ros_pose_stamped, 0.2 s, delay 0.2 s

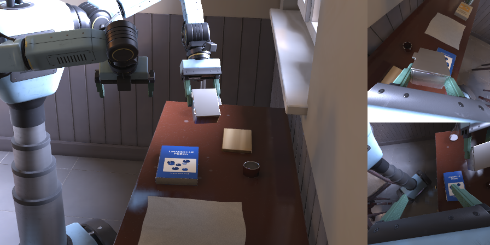R 423 102 1096, -49 34 -80, 57 82 0, 110. L 430 356 1007, 57 -32 -76, -48 -88 1, 70. Camera 1430 -525 1583, -70 57 -44, 62 78 2
right_pose: {position: {x: 0.4230, y: 0.1022, z: 1.0958}, orientation: {x: -0.281, y: -0.907, z: -0.094, w: 0.299}}
right_gripper: {position: 0.1100}
left_pose: {position: {x: 0.4300, y: 0.3560, z: 1.0074}, orientation: {x: 0.908, y: -0.231, z: 0.337, w: 0.092}}
left_gripper: {position: 0.0695}

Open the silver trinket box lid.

right_pose: {position: {x: 0.4313, y: 0.1210, z: 1.0730}, orientation: {x: -0.391, y: -0.792, z: -0.212, w: 0.418}}
left_pose: {position: {x: 0.4251, y: 0.3168, z: 1.0247}, orientation: {x: 0.805, y: -0.363, z: 0.426, w: 0.199}}
left_gripper: {position: 0.0501}
